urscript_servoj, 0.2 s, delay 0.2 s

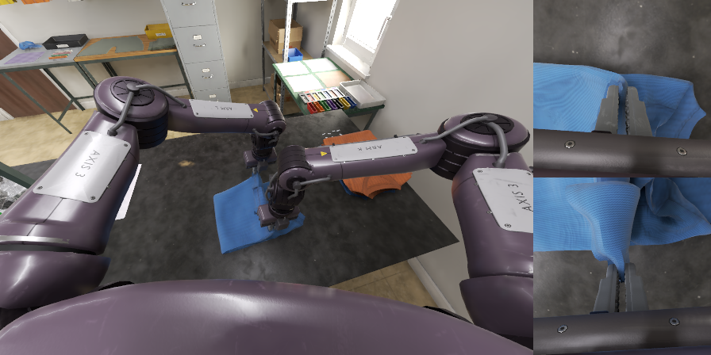R joints 90 20 -106 114 -67 -4 -19, 343 0 128, -5 13 -99, 36 -92 -14, 6. L joints 96 7 -118 71 -71 2 -3, 569 75 127, 14 17 -97, 38 -92 -11, 7. Torso joints 831. Base. Head 4 54. Camera 130 5 692, 58 4 -81, 7 -100 0
servoj([1.5702, 0.3570, -1.8563, 1.9892, -1.1762, -0.0762, -0.3355]) # right
rq_move(241) # right
servoj([1.6750, 0.1171, -2.0582, 1.2370, -1.2474, 0.0425, -0.0506]) # left
rq_move(238) # left
set_torso([0.831])
set_base([0.000, 0.000, 0.0000])
set_head([0.0699, 0.9411])

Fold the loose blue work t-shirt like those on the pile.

servoj([1.5118, 0.4436, -1.9075, 1.9650, -1.0876, -0.1133, -0.4653]) # right
rq_move(240) # right
servoj([1.6009, 0.0087, -2.0931, 1.0929, -1.2252, 0.0305, -0.0648]) # left
rq_move(240) # left
set_base([0.000, 0.000, -0.0003])
